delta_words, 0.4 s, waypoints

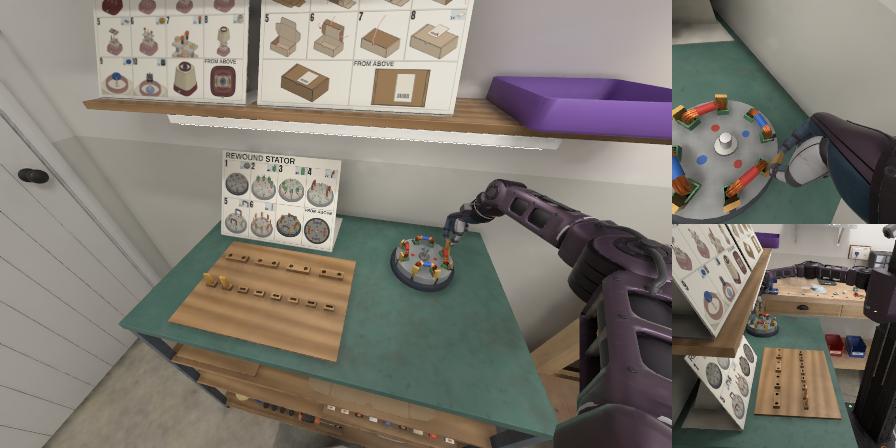R 338 464 486, -14 96 -26, -11 24 96, 5, tips 13 27 104, 13 52 105, 6 38 56, -9 35 50, -18 34 45. Base. Head -7 39. Camera 1419, 0 63 77, 100 0 0

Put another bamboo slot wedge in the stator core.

R down 4 away 4 tipaway 2 close 5t500505498i501495499m500500500r501499501l500500500 B500500500 E501501
